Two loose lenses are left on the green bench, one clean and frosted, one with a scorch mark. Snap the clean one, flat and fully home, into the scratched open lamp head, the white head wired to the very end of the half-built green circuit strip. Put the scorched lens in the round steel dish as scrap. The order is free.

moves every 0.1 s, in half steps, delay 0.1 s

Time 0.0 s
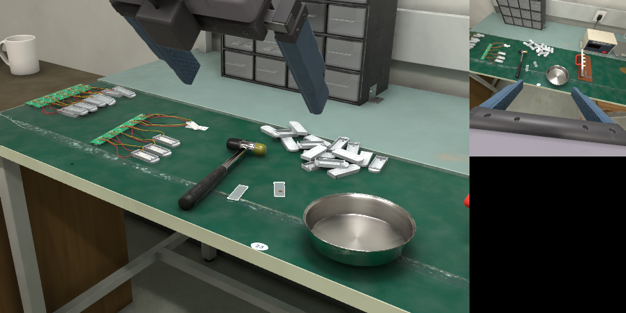C525 R507544382533571562586504449128e438432336

hold
R500506500
R500520500e502518501
R500536500e500536500
R500542500e498542499
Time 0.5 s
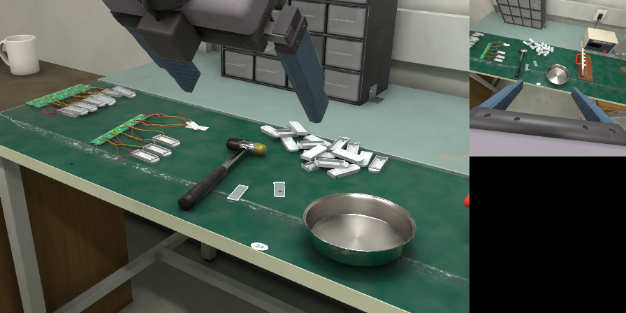C525 R507548382533571562586504449128e439434336

R500536500e496540501
R500526500e494530500
hold
hold
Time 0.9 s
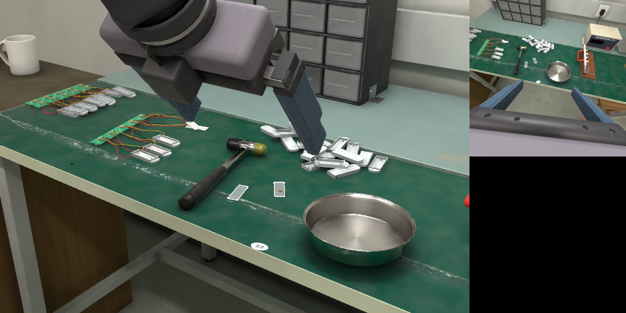C525 R507554382533571562586504449128e438442336

hold
hold
R502510518499494504460
R507518541498488506460
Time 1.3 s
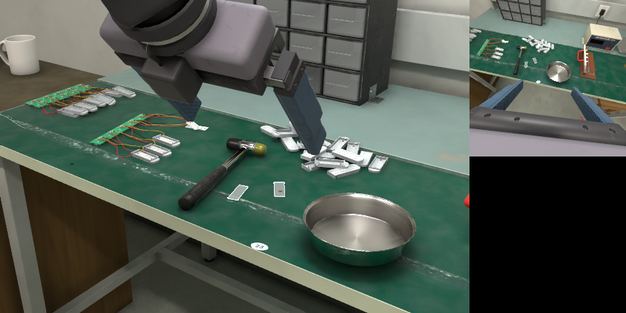C525 R507554382533571562586504449128e438442336

R511528559495482507460
R511534570495480507460
R513538581494478506460
R516542591494476506474
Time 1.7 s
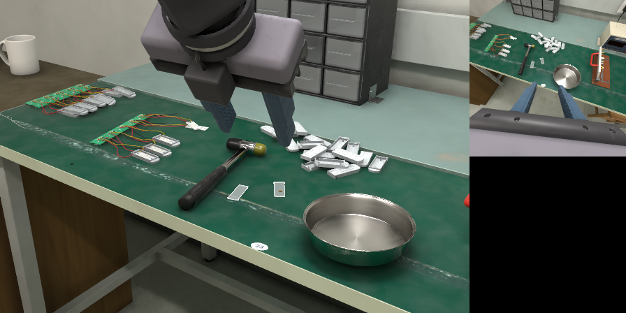C525 R509561396520575563592507462046e449445340

R516546597492476504500
R516548602493478502500
R516546602494482498500
R516546602495484496500
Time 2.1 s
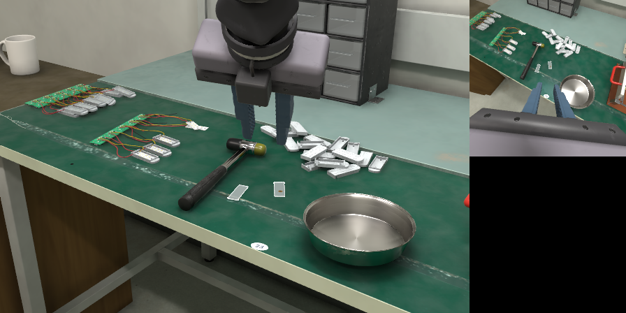C525 R513571418507579561597508478031e463454352

R517548600497486497500
R518552598498486495500
R519554594496490492500
R518558592498492493500
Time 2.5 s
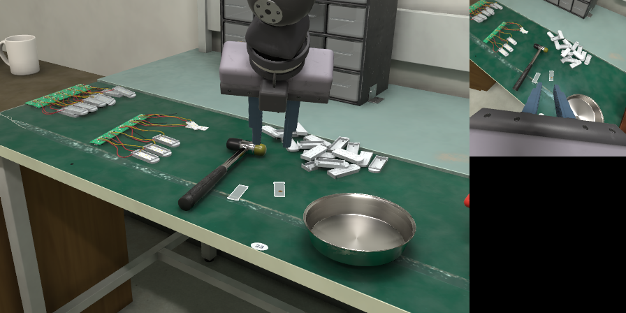C525 R516583440502581558599505489031e472467367

R519562583498494493500
R518562573499496496500
R516558555499498496500
R514554539
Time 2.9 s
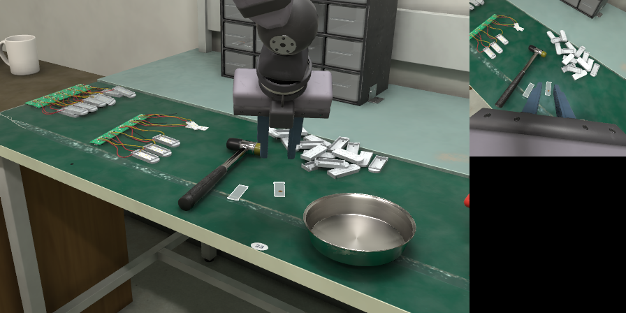C525 R520596457502582557600501494031e476483379

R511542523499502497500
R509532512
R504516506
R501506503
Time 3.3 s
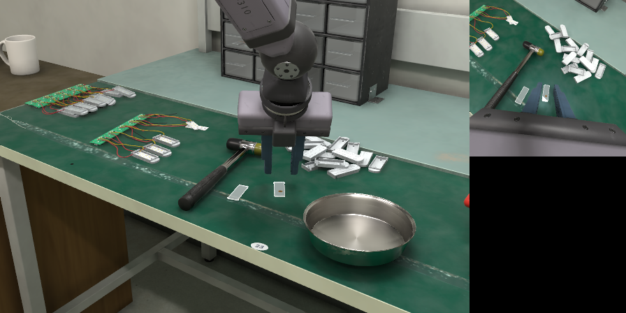C525 R521605462504583556600500493031e477494384

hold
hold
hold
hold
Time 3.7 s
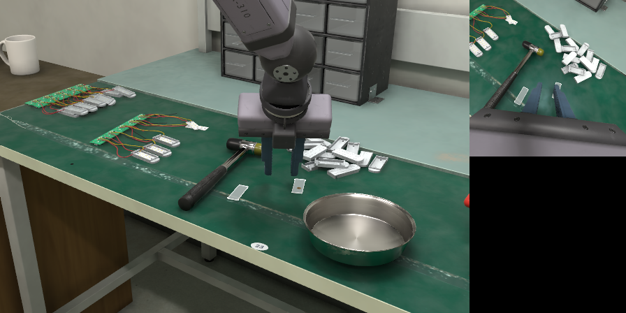C525 R521605462504583556600500493031e477495384

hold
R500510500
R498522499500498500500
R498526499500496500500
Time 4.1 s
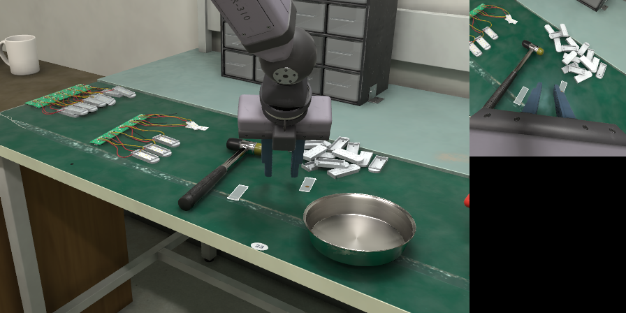C525 R521607462504583556600500493031e477495384

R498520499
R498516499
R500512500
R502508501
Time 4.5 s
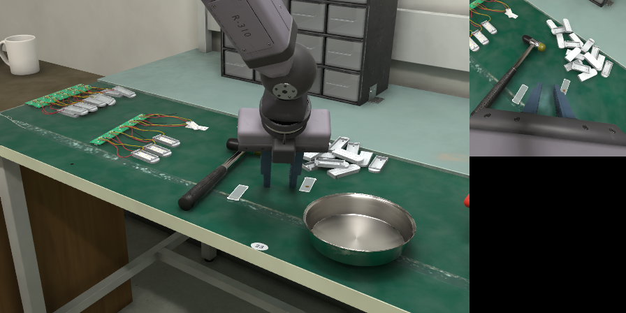C525 R521611462503583556600500495031e478499384

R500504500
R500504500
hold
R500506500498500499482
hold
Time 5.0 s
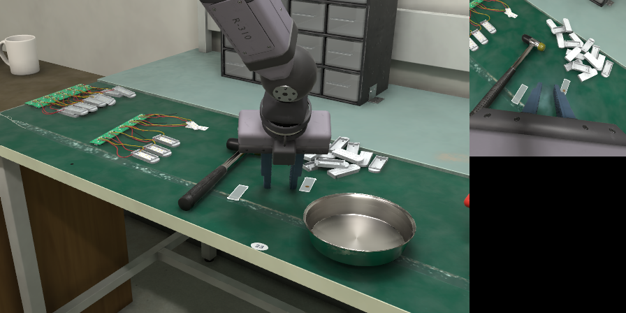C525 R521611462503583556600500495031e478500384

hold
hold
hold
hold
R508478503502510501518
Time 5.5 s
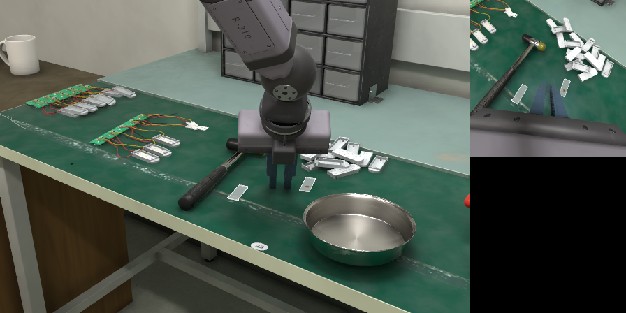C525 R521611462503583556600500495013e478500385

R519454505504520499500
R540454512508528496500
R556478516508530496500
R550512514507528498500
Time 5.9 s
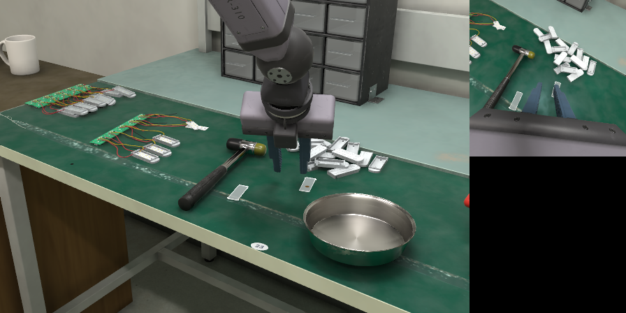C525 R527604463513580558598499479031e477495384

R531538507504522499500
R513528505
R506508502
hold
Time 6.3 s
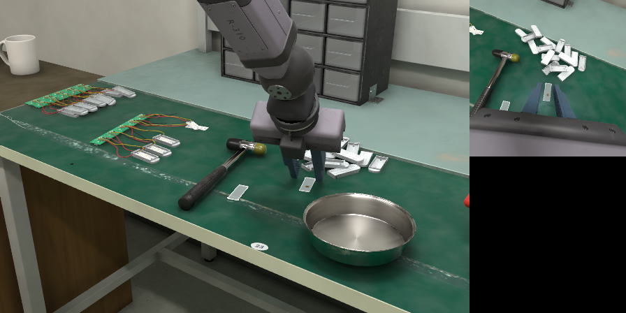C525 R533609465521579558594500467031e478501385

hold
R501504503
R501508503
R501510503
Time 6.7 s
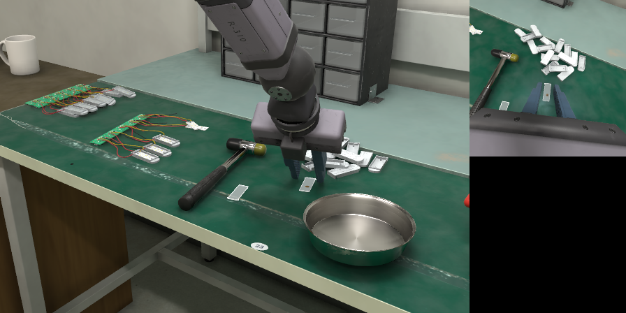C525 R533609465521579558594500467031e478501385

R500510500
R500508500
R500506500
hold
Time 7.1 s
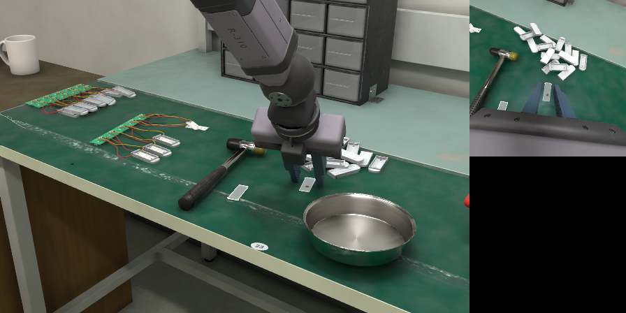C525 R533611465521579558594500467031e478503386

hold
hold
R500504500500500500482
hold
hold
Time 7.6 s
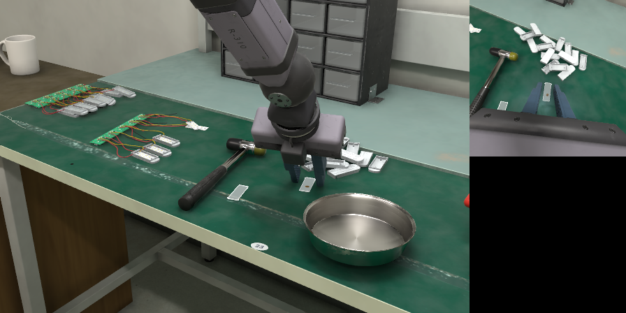C525 R533611466520579558594500467024e478503386

hold
hold
hold
R501480492498496499500
R503454480499492497500
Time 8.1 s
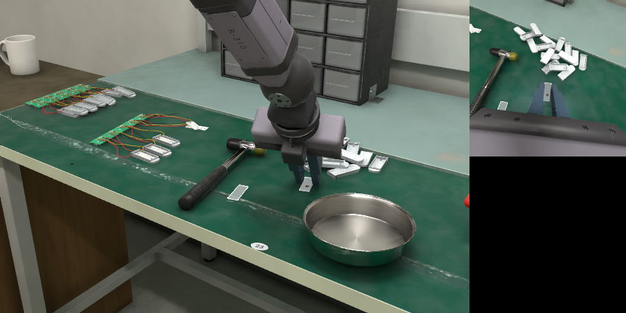C525 R533611465521579558594500467017e478503386

R506430460499488496500
R508424441499486496500
R513440417498488499500
R515466399495492502500
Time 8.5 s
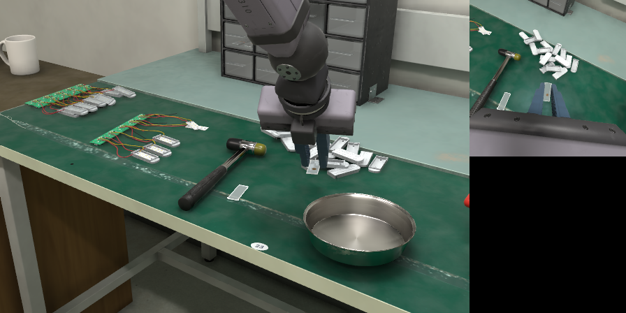C525 R535598457519578560597496474017e479490380

R518490392497494503500
R518508392496494505500
R515534405496494505500
R512556426496492505500
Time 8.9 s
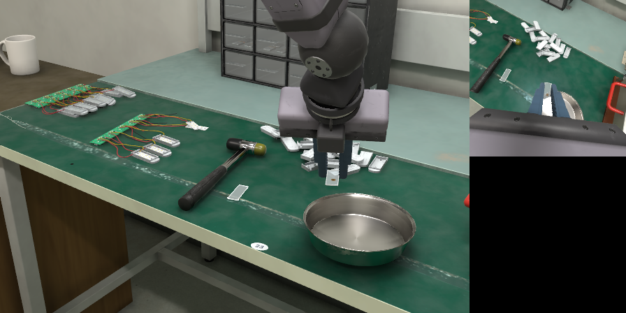C525 R539594435514580559598497479017e483482367

R507558456499492504500
R504546478499494502500
R502528490
R499514497500500500514
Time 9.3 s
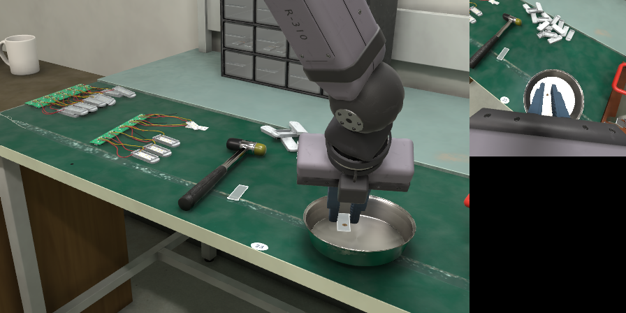C525 R541605423509581558599500485017e489490363

R500504500
hold
R500500500
hold
hold
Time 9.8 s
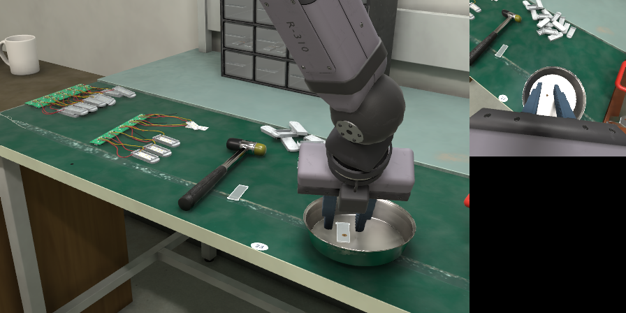C525 R541607423509581558599500485031e489491362

R497486501498486493500
R496470505497470484500
R490458509495456477500
R484452515495444473500
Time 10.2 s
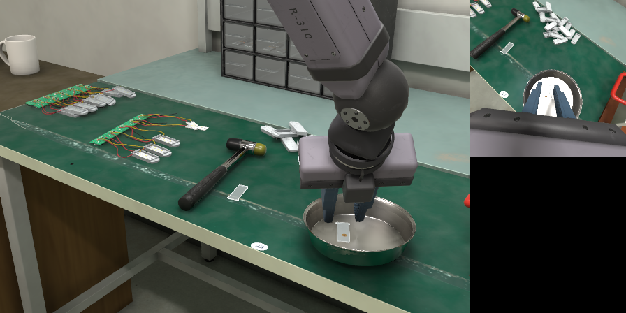C525 R540603424507581558600492500031e489489362

R472452526492430469500
R462458535491420467500
R451472546489412464500
R446490551489408466500
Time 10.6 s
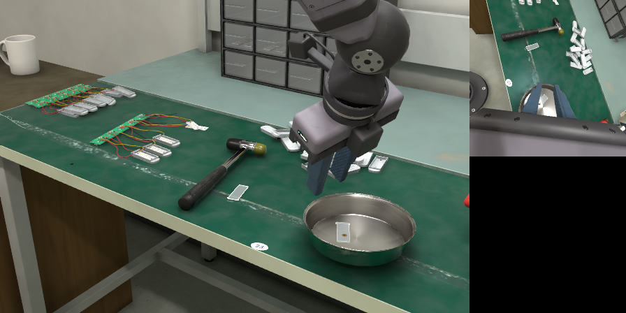C525 R533593430496584554580470553031e485484365

R443500552489406466500
R443504552489406466500
R443506552488404468500
R445510552488404468500
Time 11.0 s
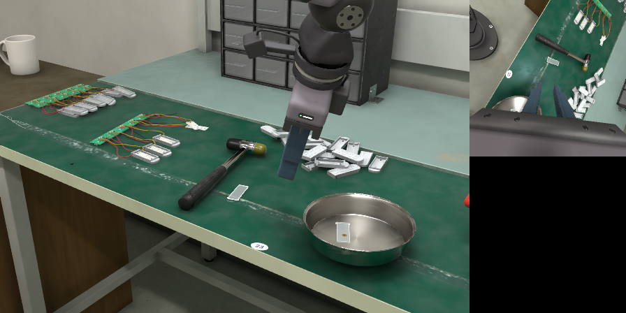C525 R520593442486591539515464592031e480485375

R446522549486406469500
R450532546483406470500
R459542538484412473500
R468550529485422477500
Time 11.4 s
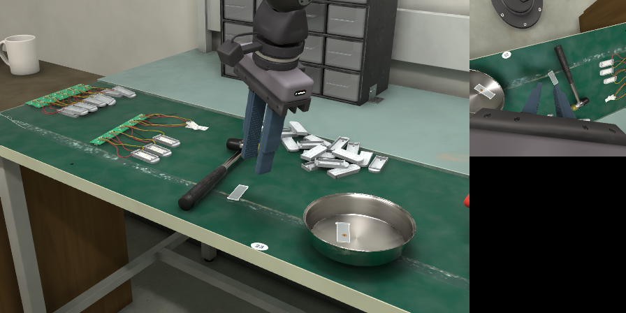C525 R509598452488598517443479579031e473494387

R478548520485436482500
R486542516487448483500
R492532510490460486500
R494524506493472491500
